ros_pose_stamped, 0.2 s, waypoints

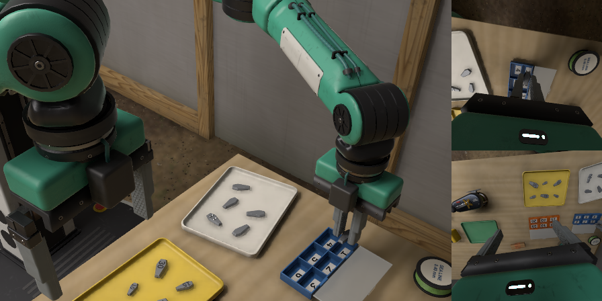R 642 -329 239, 0 0 -100, 0 100 0, 110. L 781 3 51, 1 0 -100, 99 -14 1, 15. Camera 923 -524 588, -46 66 -60, 82 57 0
right_pose: {position: {x: 0.6422, y: -0.3293, z: 0.2391}, orientation: {x: 0.000, y: -1.000, z: 0.000, w: 0.001}}
right_gripper: {position: 0.1100}
left_pose: {position: {x: 0.7807, y: 0.0028, z: 0.0506}, orientation: {x: 0.757, y: 0.654, z: 0.004, w: 0.002}}
left_gripper: {position: 0.0148}

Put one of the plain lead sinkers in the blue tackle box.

right_pose: {position: {x: 0.6423, y: -0.3296, z: 0.2389}, orientation: {x: 0.000, y: -1.000, z: 0.000, w: 0.001}}
left_pose: {position: {x: 0.7807, y: 0.0026, z: 0.0484}, orientation: {x: 0.756, y: 0.654, z: 0.003, w: 0.004}}
left_gripper: {position: 0.0113}
